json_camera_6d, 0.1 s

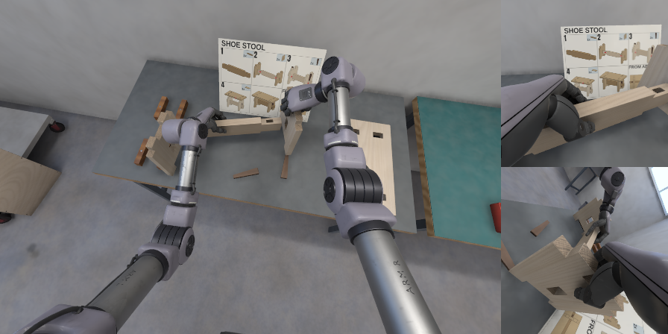R 155 -202 753, -6 3 100, -99 11 -6, 18, tips 16 29 124, 22 62 126, 5 62 125, -12 62 122, -31 61 109. L -105 -160 804, 56 25 79, 6 94 -34, 22, tips 15 -27 124, 22 -64 125, 5 -64 125, -12 -63 122, -31 -63 109. Base. Camera 831, 0 -36 -93
{"right": {"position": [0.155, -0.202, 0.753], "rotation": [0.116, 0.993, -0.023, -0.992, 0.114, -0.063], "gripper": 0.018, "thumb": [0.016, 0.029, 0.124], "index": [0.022, 0.062, 0.126], "middle": [0.005, 0.062, 0.125], "ring": [-0.012, 0.062, 0.122], "little": [-0.031, 0.061, 0.109]}, "left": {"position": [-0.105, -0.160, 0.804], "rotation": [0.828, -0.236, -0.509, 0.058, 0.939, -0.340], "gripper": 0.022, "thumb": [0.015, -0.027, 0.124], "index": [0.022, -0.064, 0.125], "middle": [0.005, -0.064, 0.125], "ring": [-0.012, -0.063, 0.122], "little": [-0.031, -0.063, 0.109]}, "base": [0.000, 0.000, 0.000]}

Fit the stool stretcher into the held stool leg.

{"right": {"position": [0.145, -0.203, 0.752], "rotation": [0.107, 0.994, -0.024, -0.993, 0.106, -0.060], "gripper": 0.003, "thumb": [0.018, 0.060, 0.112], "index": [0.021, 0.043, 0.118], "middle": [0.005, 0.053, 0.122], "ring": [-0.013, 0.060, 0.120], "little": [-0.032, 0.060, 0.109]}, "left": {"position": [-0.105, -0.162, 0.803], "rotation": [0.826, -0.237, -0.512, 0.058, 0.939, -0.340], "gripper": 0.007, "thumb": [0.018, -0.060, 0.111], "index": [0.021, -0.046, 0.119], "middle": [0.005, -0.055, 0.121], "ring": [-0.012, -0.059, 0.120], "little": [-0.034, -0.062, 0.109]}, "base": [0.000, 0.000, 0.000]}
